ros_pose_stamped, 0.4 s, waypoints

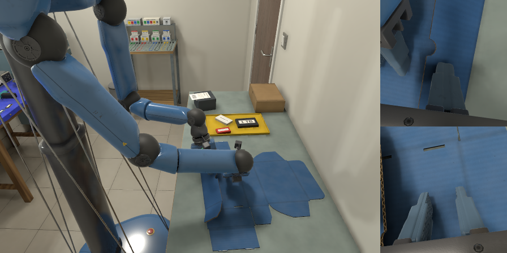R 522 30 21, -7 58 -81, 99 13 1, 34. L 433 19 45, 25 -32 -91, -97 -14 -22, 0. Base. Camera 440 -715 745, -9 83 -55, 100 8 -3
right_pose: {position: {x: 0.5220, y: 0.0299, z: 0.0206}, orientation: {x: -0.626, y: -0.718, z: -0.205, w: 0.226}}
right_gripper: {position: 0.0336}
left_pose: {position: {x: 0.4334, y: 0.0188, z: 0.0452}, orientation: {x: 0.725, y: -0.656, z: 0.205, w: 0.036}}
left_gripper: {position: 0.0000}
base: {forward: 0.0000, left: 0.0000, turn_left: 0.000}

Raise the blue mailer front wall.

right_pose: {position: {x: 0.5191, y: 0.0307, z: 0.0075}, orientation: {x: -0.627, y: -0.718, z: -0.198, w: 0.227}}
right_gripper: {position: 0.0345}
left_pose: {position: {x: 0.4130, y: 0.0160, z: 0.0698}, orientation: {x: 0.729, y: -0.656, z: 0.193, w: 0.044}}
base: {forward: 0.0001, left: 0.0000, turn_left: 0.000}
